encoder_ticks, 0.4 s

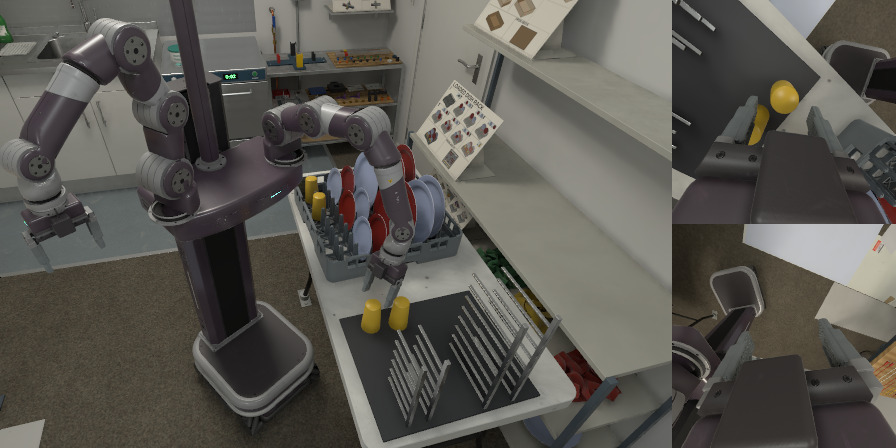R joints 76 -12 21 118 0 54 -76, 127 -445 445, 0 -1 -100, 0 -100 1, 94. L joints 2 63 5 89 -141 -29 52, 498 138 141, 0 -31 -95, -100 1 0, 72. Torso joints 808. Base. Camera 955 -538 1083, -52 56 -65, 72 70 3
2908,1907,2282,3386,2046,2661,1189,94,2075,2763,2109,3060,439,1714,2637,72,808,0,0,2048

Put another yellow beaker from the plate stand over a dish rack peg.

2908,1907,2282,3386,2047,2661,1188,94,2055,2837,2127,3004,489,1745,2601,72,808,0,0,2048
